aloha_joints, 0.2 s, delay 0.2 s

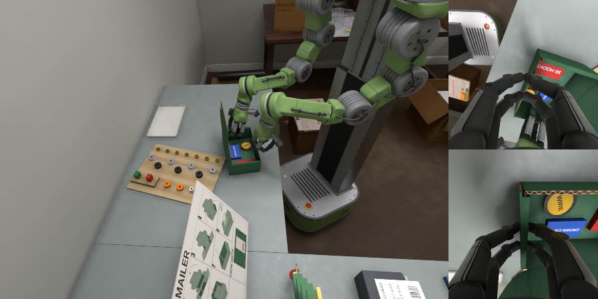R joints -12 -23 48 80 29 -107 -30, 493 -131 49, 31 -3 -95, 23 97 5, 3, tips 19 -10 146, 18 9 146, -18 8 146, -18 -11 146. L joints -14 -23 65 69 140 138 -34, 443 55 108, 0 -21 -98, 100 0 0, 0, tips 19 7 146, 18 -6 146, -18 -7 146, -18 6 146. Torso joints 707. Base. Camera 819 651 852, -22 -64 -73, -91 40 -8
[-0.247, -0.396, 1.140, 1.196, 2.437, 2.408, -0.597, 0.00, 0.019, 0.007, 0.146, 0.018, -0.006, 0.146, -0.018, -0.007, 0.146, -0.018, 0.006, 0.146, -0.218, -0.400, 0.838, 1.405, 0.498, -1.865, -0.528, 0.03, 0.019, -0.010, 0.146, 0.018, 0.009, 0.146, -0.018, 0.008, 0.146, -0.018, -0.011, 0.146, 0.707, 0.000, 0.000, 0.000]

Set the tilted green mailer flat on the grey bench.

[-0.247, -0.397, 1.140, 1.197, 2.437, 2.408, -0.597, 0.00, 0.019, 0.004, 0.145, 0.018, -0.003, 0.145, -0.018, -0.003, 0.144, -0.018, 0.003, 0.145, -0.225, -0.416, 0.838, 1.423, 0.520, -1.865, -0.599, 0.00, 0.019, 0.010, 0.134, 0.018, -0.023, 0.126, -0.018, -0.024, 0.126, -0.018, 0.020, 0.127, 0.707, 0.000, 0.000, 0.000]
